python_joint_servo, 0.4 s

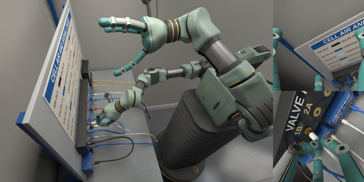R joints 86 3 -68 65 69 -103 -90, 738 -4 1073, 70 -5 -72, -71 4 -70, 0, tips 0 -1 145, 6 7 148, -8 3 147. L joints 139 11 -95 67 -138 81 -51, 654 42 1536, 98 0 -17, 0 -100 0, 142, tips 0 82 147, 71 -41 147, -71 -41 147. Torso joints 360. Base. Camera 676 392 1732, -20 -64 -74, -97 21 8
right.servo_j([1.492, 0.048, -1.182, 1.131, 1.208, -1.790, -1.575])
right.gripper.move(0.000)
right.move_thumb(0.000, -0.001, 0.145)
right.move_index(0.006, 0.007, 0.148)
right.move_middle(-0.008, 0.003, 0.147)
left.servo_j([2.428, 0.183, -1.666, 1.161, -2.417, 1.421, -0.892])
left.gripper.move(0.142)
left.move_thumb(0.000, 0.082, 0.147)
left.move_index(0.071, -0.041, 0.147)
left.move_middle(-0.071, -0.041, 0.147)
torso.move(0.360)
base.move(0.000, 0.000, 0.000)

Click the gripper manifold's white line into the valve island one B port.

right.servo_j([1.458, 0.088, -1.217, 1.247, 1.091, -1.757, -1.509])
right.gripper.move(0.020)
right.move_thumb(0.000, -0.017, 0.147)
right.move_index(0.016, 0.009, 0.147)
right.move_middle(-0.016, 0.010, 0.147)
left.servo_j([2.430, 0.185, -1.666, 1.166, -2.417, 1.424, -0.891])
